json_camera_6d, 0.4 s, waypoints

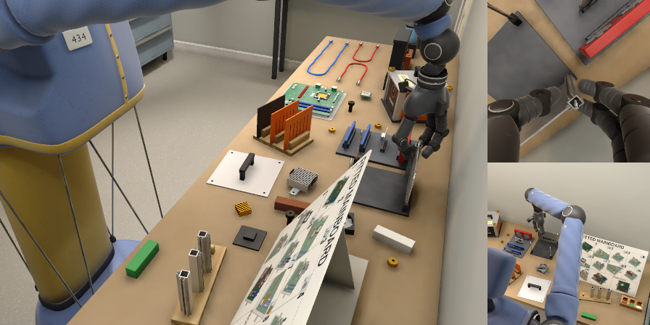R 424 -31 1035, 5 81 59, 92 -27 29, 21, tips 0 -22 176, 15 22 178, -15 22 177. Base. Camera 662, 1 -82 -57
{"arm": {"position": [0.424, -0.031, 1.035], "rotation": [-0.389, -0.526, 0.756, 0.920, -0.265, 0.289], "gripper": 0.021, "thumb": [0.000, -0.022, 0.176], "index": [0.015, 0.022, 0.178], "middle": [-0.015, 0.022, 0.177]}, "base": [0.000, 0.000, 0.000]}

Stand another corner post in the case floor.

{"arm": {"position": [0.424, -0.038, 1.030], "rotation": [-0.389, -0.527, 0.756, 0.920, -0.265, 0.288], "gripper": 0.024, "thumb": [0.000, -0.024, 0.176], "index": [0.015, 0.023, 0.178], "middle": [-0.015, 0.022, 0.177]}, "base": [0.000, 0.000, 0.000]}
